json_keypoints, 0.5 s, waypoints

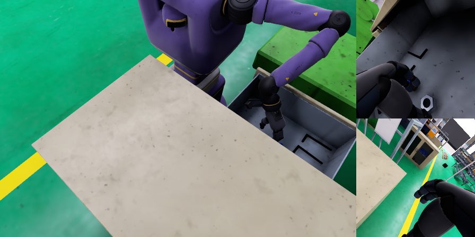R 408 -37 1304, 0 0 -100, 100 0 0, 83, tips 17 -11 104, 26 92 107, 7 92 107. L 266 591 868, -1 0 -100, -32 -95 0, 48, tips 17 -8 106, 26 -72 107, 7 -72 107. Camera 838 630 1742, -38 -34 -86, -67 74 0
{"right": {"points": [408.7, -37.0, 1423.6, 357.2, -37.3, 1303.7, 459.8, -37.3, 1303.5], "thumb": [16.7, -10.8, 104.2], "index": [26.3, 91.8, 106.6], "middle": [7.2, 91.8, 106.6]}, "left": {"points": [266.9, 590.9, 988.1, 255.2, 558.4, 868.2, 276.8, 623.1, 868.0], "thumb": [17.1, -8.1, 106.1], "index": [26.3, -71.9, 106.9], "middle": [7.2, -71.9, 106.9]}}

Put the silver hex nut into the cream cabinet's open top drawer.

{"right": {"points": [408.4, -37.2, 1423.7, 357.0, -37.4, 1303.8, 459.6, -37.4, 1303.7]}, "left": {"points": [268.3, 591.7, 1104.1, 254.7, 553.6, 984.3, 280.0, 629.5, 984.0], "thumb": [17.1, -1.8, 106.0], "index": [26.3, -77.6, 106.8], "middle": [7.2, -77.6, 106.8]}}
